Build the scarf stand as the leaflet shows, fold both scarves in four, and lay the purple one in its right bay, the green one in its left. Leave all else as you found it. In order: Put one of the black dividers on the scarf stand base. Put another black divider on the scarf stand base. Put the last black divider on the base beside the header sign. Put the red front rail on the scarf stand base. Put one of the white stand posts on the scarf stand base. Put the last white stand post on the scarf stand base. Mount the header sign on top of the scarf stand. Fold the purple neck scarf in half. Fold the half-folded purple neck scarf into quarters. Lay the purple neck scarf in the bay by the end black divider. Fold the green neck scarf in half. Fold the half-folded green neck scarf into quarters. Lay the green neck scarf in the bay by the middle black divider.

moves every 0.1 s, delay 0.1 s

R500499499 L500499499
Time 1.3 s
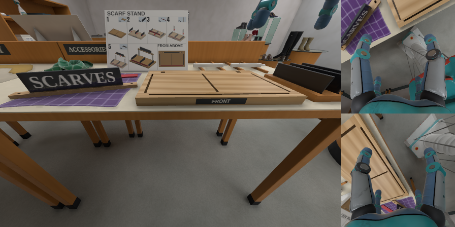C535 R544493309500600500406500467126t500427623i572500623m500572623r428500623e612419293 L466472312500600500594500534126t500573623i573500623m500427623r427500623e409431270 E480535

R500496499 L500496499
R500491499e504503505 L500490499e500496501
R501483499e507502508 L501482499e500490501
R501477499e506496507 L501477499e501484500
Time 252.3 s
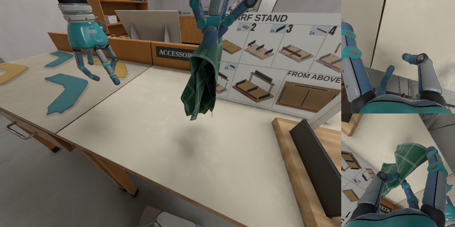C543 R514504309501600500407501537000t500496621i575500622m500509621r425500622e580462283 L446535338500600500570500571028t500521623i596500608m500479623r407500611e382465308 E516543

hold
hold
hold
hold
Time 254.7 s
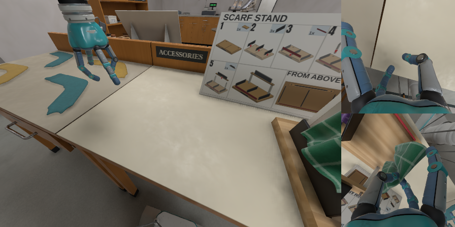C543 R574515275500600500407500538000t500496621i575500622m500509621r425500622e634463235 L446535338500600500570500571028t500521623i596500608m500479623r407500611e382465308 E516543

R527533491
R528532491
R530531490
R531531489
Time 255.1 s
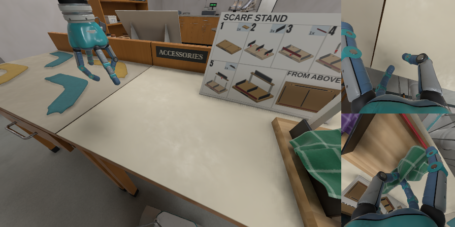C543 R584528272500600499407500538000t500496621i575500622m500509621r425500622e638467222 L446535338500600500570500571028t500521623i596500608m500479623r407500611e382465308 E516543

R530530489
R530531490
R529530490500500499500
R524525491
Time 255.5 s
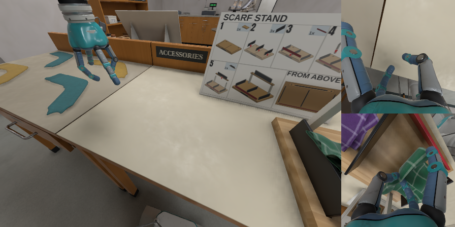C543 R598542268500600500407500538000t500496621i575500622m500509621r425500622e640468212 L446535338500600500570500571028t500521623i596500608m500479623r407500611e382465308 E516543

R518520492
R511512495
R505506498
R502502499
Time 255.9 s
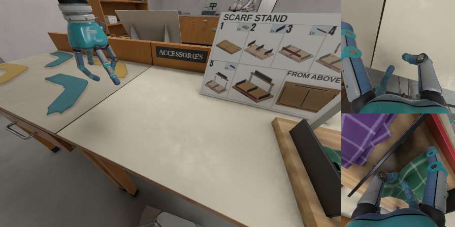C543 R607554264501600499407501538000t500496621i575500622m500509621r425500622e640469208 L446535338500600500570500571028t500521623i596500608m500479623r407500611e382465308 E516543

hold
hold
hold
hold
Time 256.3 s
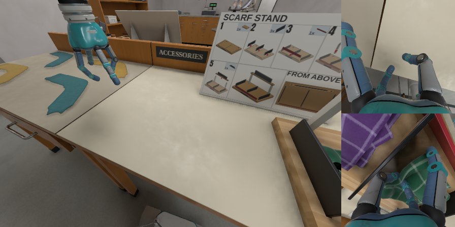C543 R608554264501600500407501538000t500496621i575500622m500509621r425500622e640469208 L446535338500600500570500571028t500521623i596500608m500479623r407500611e382465308 E516543

Rt500523480i502500499m500466469r498500499
Rt500509491i509500495m500481486r492500496
Rt500492500i515500492m500502499r484500491
Rt500486503i516500490m500511503
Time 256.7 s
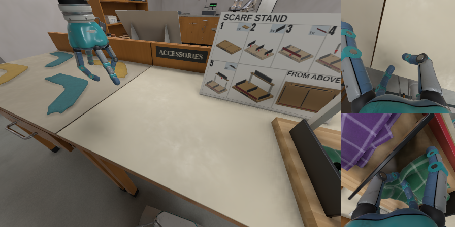C543 R608554264501600500407501538000t500495621i577500621m500508621r423500621e640469208 L446535338500600500570500571028t500521623i596500608m500479623r407500611e382465308 E516543

Rt500485504i513500491m500514504r489500493
Rt500490503i505500495m500511504r492500494
Rt500497500i503500497m500505501r494500495
Ri503500497m500501500
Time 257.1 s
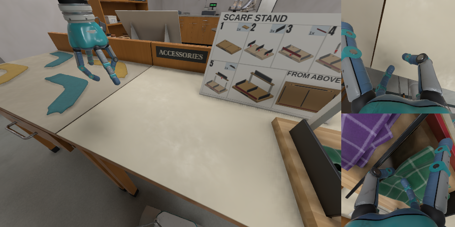C543 R608554264501600500407501538025t500481623i593500611m500518623r408500612e640469208 L446535338500600500570500571028t500521623i596500608m500479623r407500611e382465308 E516543

hold
hold
R501486499
R501473499
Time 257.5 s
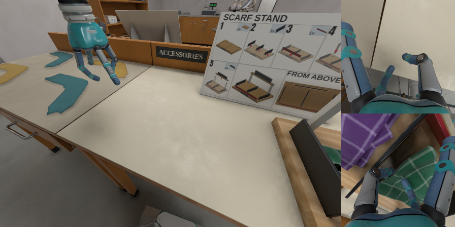C543 R608554264501600500407501538025t500481623i596500609m500519623r404500608e640469208 L446535338500600500570500571028t500521623i596500608m500479623r407500611e382465308 E516543

R495465499
R487463498
R481460499500500501500
R478460499
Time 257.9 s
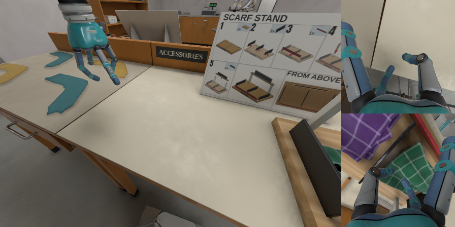C543 R606541264501600500407501538026t500480623i596500609m500519623r404500608e640462206 L446535338500600500570500571028t500521623i596500608m500479623r407500611e382465308 E516543

R482469499
R489481499
R495491499
hold
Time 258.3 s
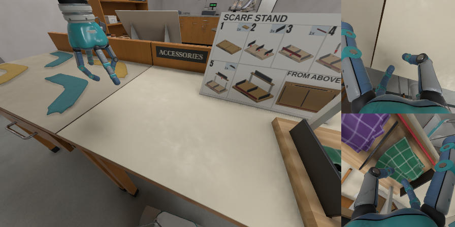C543 R599529263500600500407501538026t500480623i596500609m500519623r404500608e640458206 L446535338500600500570500571028t500521623i596500608m500479623r407500611e382465308 E516543

hold
hold
hold
R503494496t500491500m500509500 L499497498t500508500m500492500
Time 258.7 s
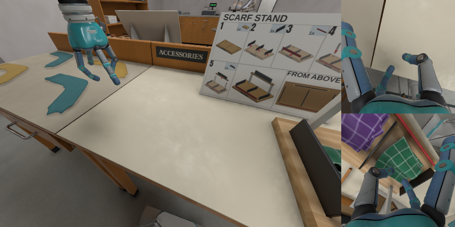C543 R598528263500600500407500538026t500480623i596500609m500519623r404500608e639458207 L446535338500600500570500571028t500521623i596500608m500479623r407500611e382465308 E516543

R507489492t500483500m500517500 L499496497t500516500m500484500
R509486490t500483500m500518500 L499494497t500516500m500483500
R510486489 L499494496t500511500
R510486490t500495500 L499495497
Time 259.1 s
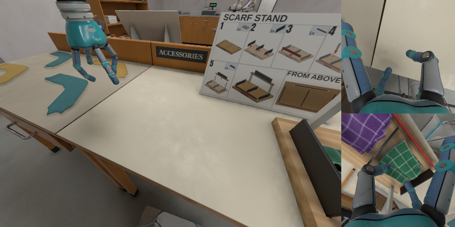C543 R601524261500600500407500538053t500466623i596500609m500532623r404500608e639454202 L445534338500600500570500571053t500534623i596500608m500468624r407500611e381464308 E516543

R509487491501500500500 L498496497
R509487491 L498495497
R509487490 L499495497
R509486490 L499495497
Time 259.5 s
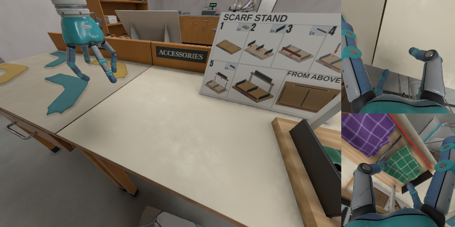C543 R605519257500600500407500538064t500462623i596500609m500538623r404500608e637446195 L445532336500600500570500571064t500539623i596500608m500462623r407500611e380463307 E516543

R509486490 L499495497
R509486490 L498495497
R509487491 L499495497
R507490493 L499496497
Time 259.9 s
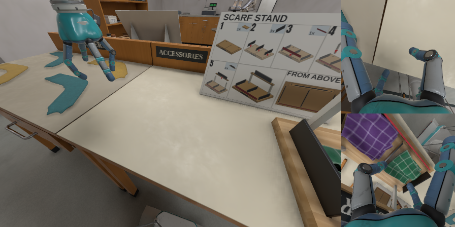C543 R609514253500600500407500537064t500461623i596500609m500539623r404500608e633440188 L444531335500600500570500571064t500539623i596500608m500461623r407500611e380462306 E516543

R504494496
R502497498
hold
hold
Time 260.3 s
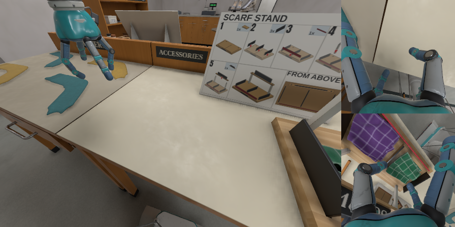C543 R611511251500600500407500537064t500461623i596500609m500539623r404500608e631437184 L444530335500600500570500571064t500539623i596500608m500461623r407500611e379462306 E516543

hold
hold
hold
hold
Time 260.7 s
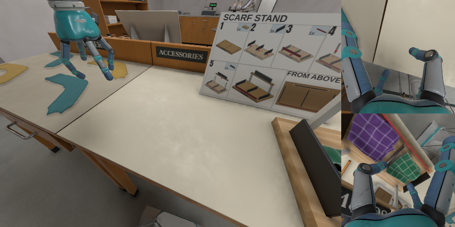C543 R611511251500600500407500538064t500461623i596500609m500539623r404500608e631437184 L444530335500600500570500571064t500539623i596500608m500461623r407500611e379462306 E516543

hold
hold
hold
hold
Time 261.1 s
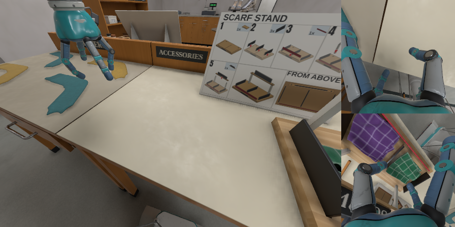C543 R611511251500600500407500538064t500461623i596500609m500539623r404500608e631437184 L444530335500600500570500571064t500539623i596500608m500461623r407500611e379462306 E516543

hold
hold
hold
hold
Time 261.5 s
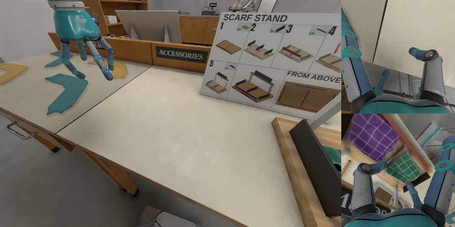C543 R611511251500600500407500538064t500461623i596500609m500539623r404500608e631437185 L444530335500600500570500571064t500539623i596500608m500461623r407500611e379462306 E516543

hold
hold
hold
hold
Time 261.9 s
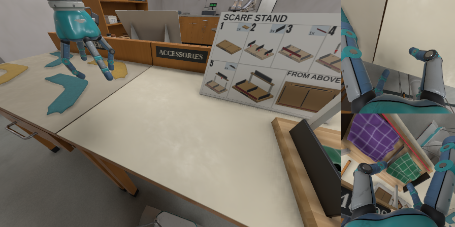C543 R611511251500600500407500538064t500461623i596500609m500539623r404500608e631437185 L444530335500600500570500571064t500539623i596500608m500461623r407500611e379462306 E516543

done
